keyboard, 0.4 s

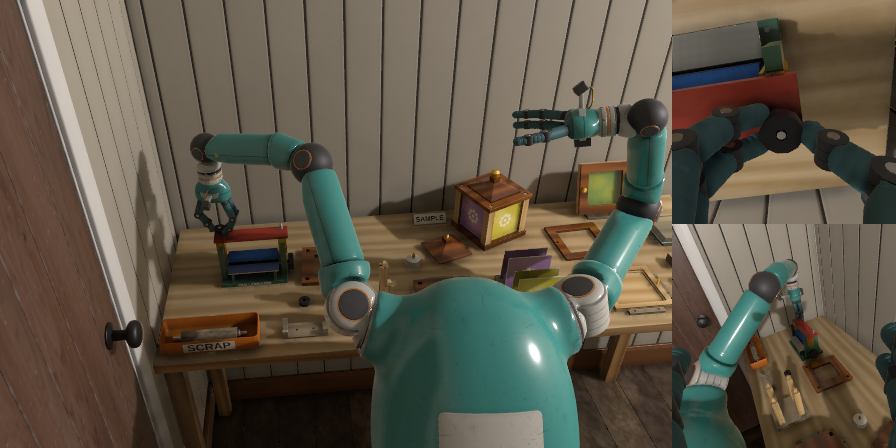R 359 584 1137, -96 19 21, 24 16 96, 126, tips 0 -75 146, 12 74 147, -12 74 147. L -331 937 1314, 0 100 0, -99 0 12, 19, tips 0 18 145, 12 -18 146, -12 -17 146. Base. Camera 1878, -2 58 81, 100 3 0

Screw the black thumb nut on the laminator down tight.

L> q5 x2 thumb 0 17 6 index 0 -14 5 middle 0 -15 5
